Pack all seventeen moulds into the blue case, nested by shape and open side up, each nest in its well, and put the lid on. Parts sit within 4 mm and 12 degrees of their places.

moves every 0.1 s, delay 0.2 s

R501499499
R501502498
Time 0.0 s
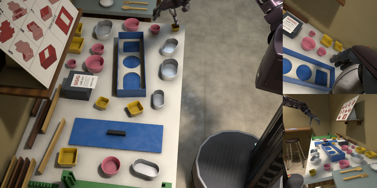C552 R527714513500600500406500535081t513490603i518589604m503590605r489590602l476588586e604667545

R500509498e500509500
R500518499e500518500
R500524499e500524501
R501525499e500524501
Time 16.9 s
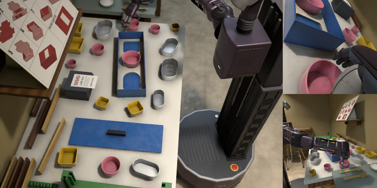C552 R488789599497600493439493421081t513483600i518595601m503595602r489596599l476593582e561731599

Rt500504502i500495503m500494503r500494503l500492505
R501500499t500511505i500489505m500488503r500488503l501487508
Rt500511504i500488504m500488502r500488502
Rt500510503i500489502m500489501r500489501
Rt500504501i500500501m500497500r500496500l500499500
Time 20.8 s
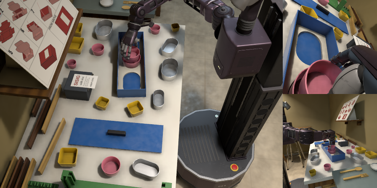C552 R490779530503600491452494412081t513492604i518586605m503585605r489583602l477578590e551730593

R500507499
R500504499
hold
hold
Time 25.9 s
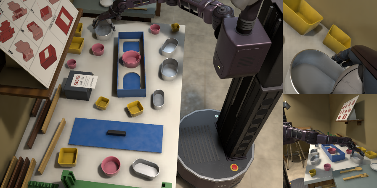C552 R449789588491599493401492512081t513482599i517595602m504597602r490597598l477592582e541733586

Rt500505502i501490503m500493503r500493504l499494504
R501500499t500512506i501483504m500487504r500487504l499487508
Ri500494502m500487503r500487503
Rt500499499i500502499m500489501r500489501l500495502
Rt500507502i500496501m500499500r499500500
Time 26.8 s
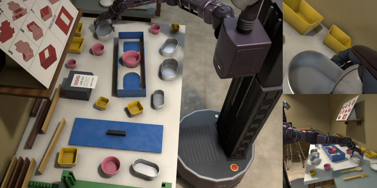C552 R450789588492599494401492512081t513487602i518587605m504585606r489586602l477579590e542733586

R511473495500498501500t499527504
R517466492499497500500l500502499
R520463490499497500500t498527504
R523470489499496500500
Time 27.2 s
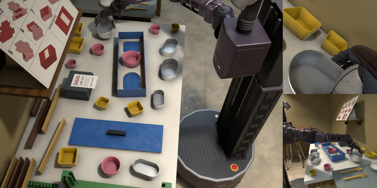C552 R454779586491599493401492509081t513487602i518588604m504586605r489586602l477578591e547728591

R525478488499496500500
R529488487499495500500
R530495486499495500500
R527499488499495499500
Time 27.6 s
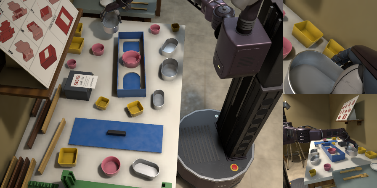C552 R464770581491599491400491504081t513487602i518587604m504586605r490586602l477578591e557725597

R522499490499496499500
R515500493499497500500t498527504i500481503l499503499
R509500495
R504500497
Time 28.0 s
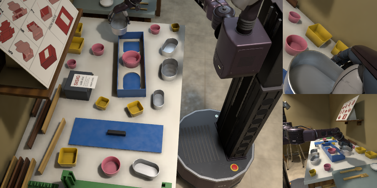C552 R473769577492599490400491498081t513487602i518587604m504586605r490586602l477579590e565725600

hold
hold
Rt497526504
B500506500
B499516500
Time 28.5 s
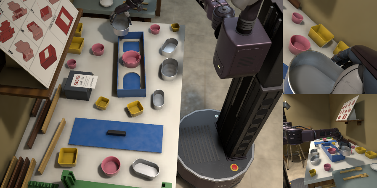C552 R474770577492599489400492498081t512487602i518587605m504586605r490586602l477581589e565725600

B499528500
B499538500
B498547500
Rt499526504 B498554500
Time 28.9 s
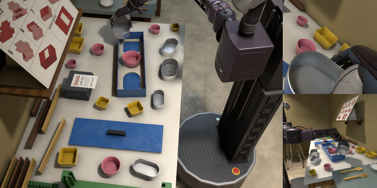C552 R476770566492599489400492498081t511487602i518587605m504586605r490586602l476581589e567725590

B498560501
B498564501
B497566500
B497566500
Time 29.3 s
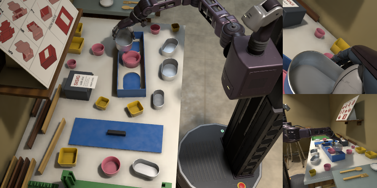C552 R480770540492599489400492498081t511487602i518587605m504586605r490586602l477581589e571725564

Rt500525504 B498563500
B498559501
B498553500
B498547500
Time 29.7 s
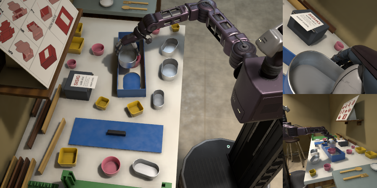C552 R485769513492599490400491498081t512487602i518587605m504586605r490586602l476581589e576725537

B499536500
B499526501
B500515500
hold
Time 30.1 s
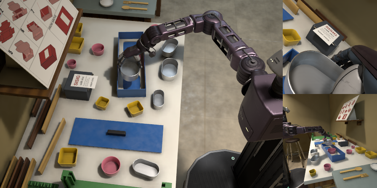C552 R488769496492599490400492497081t512487602i518587605m504586605r490586602l477581589e579725521

hold
hold
hold
hold
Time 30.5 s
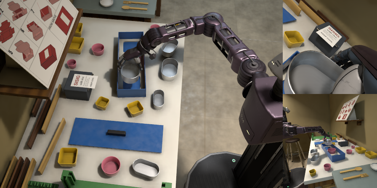C552 R488770496492599489400492498081t512487602i518587605m504586605r490586602l476581589e579725520

R502504497
R503512497501501499500
R503520497t500524504i499481503r501492502
R502525497501501499500
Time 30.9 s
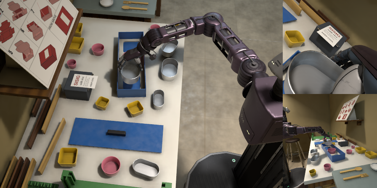C552 R489772495492599490400492498081t512487602i518587605m504586605r490586602l476581589e579725520

R502526498501501499500
R501522499t498524504r500494501
R501517499
R501513499
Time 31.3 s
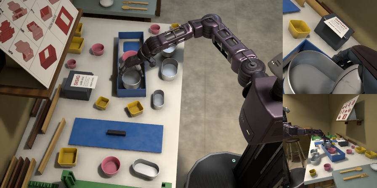C552 R489783495494599491400493499081t513487602i518587605m504586605r490586602l476581589e578727519

R501509499
R500505499
R500502499
hold
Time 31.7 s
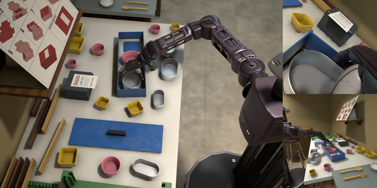C552 R489787495493599491400493499081t512487602i517587605m504586605r489586602l476581589e577728519

hold
Rt499511503i500490502m500496500r501497501
Rt501500500i500499500m500499500r500499500
Rt500498499i500502499m500502500r500502500l500502499
Rt500497499i500504499m500504500r500504499l500504498
Rt500495497i500507497m500509497r500509497l500510494
Rt500498499i500505498m500507498r500506498
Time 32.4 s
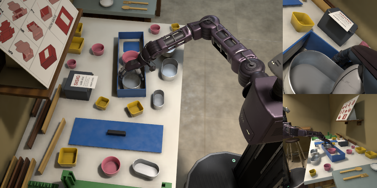C552 R489787495493599491400493499081t512484601i517589604m503587605r489588602l477582589e577728518

Rt500502501i500502499m500503499
Rt500503501i500499500l499505497
Rt500503501m500501499
hold
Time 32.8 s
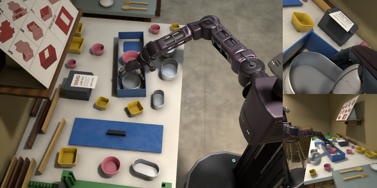C552 R489787494493599491400493499081t512483601i517594602m503593604r489594600l477589585e577728518

R500499500
Rl500499500
R500499500m500502500
hold
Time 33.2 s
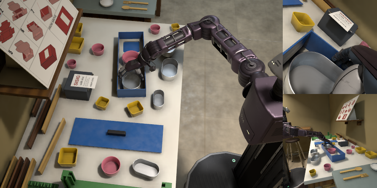C552 R489787495493599491400493499081t512485601i517593602m504593603r489594600l476593583e577728519

hold
Rm499502499
R500497499t501504501i500499500m499500500r500498501l500501499
R500493499t501511503i500496501m500497500
R501485499t500519504i500492503m500495501
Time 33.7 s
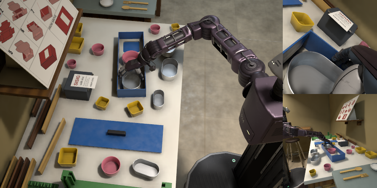C552 R489787495493599491400493499081t512485601i517593602m504593603r489594600l477589585e577728519

R503478499t500525503i500489503m500493501r500495501l499499501
R508477501t501521502
R515483505501502500500t500485497i500507499m500505500r500501500l499503498
R525491509501503500500t500475496r500504499l500503498
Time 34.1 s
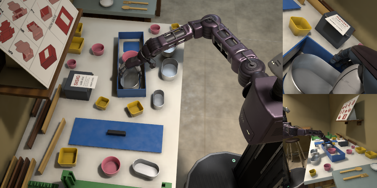C552 R490780495493599491400493499067t512506605i517583605m503587604r489590601l477587586e580726520

R536496513502504500500t500479496
R544499516502504500500
R548500518502504500500t500499499
R548502517502505499500e547493504
